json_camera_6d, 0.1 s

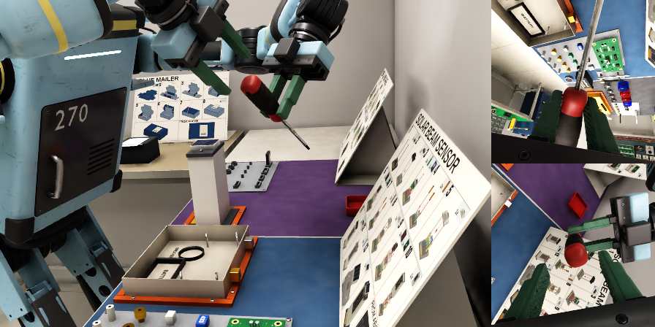R -21 -142 702, 56 49 66, 44 -86 26, 58. L 50 -89 777, -41 88 -23, 70 14 -70, 26. Base. Camera 428, -9 -96 -28
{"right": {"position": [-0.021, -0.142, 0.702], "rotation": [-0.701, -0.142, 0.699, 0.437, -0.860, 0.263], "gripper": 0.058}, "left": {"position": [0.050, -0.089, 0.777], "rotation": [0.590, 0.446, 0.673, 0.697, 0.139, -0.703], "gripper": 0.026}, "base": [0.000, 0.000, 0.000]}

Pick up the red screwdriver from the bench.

{"right": {"position": [-0.021, -0.141, 0.702], "rotation": [-0.701, -0.142, 0.699, 0.437, -0.860, 0.263], "gripper": 0.058}, "left": {"position": [0.050, -0.090, 0.777], "rotation": [0.589, 0.444, 0.675, 0.698, 0.140, -0.702], "gripper": 0.000}, "base": [-0.001, 0.000, 0.001]}
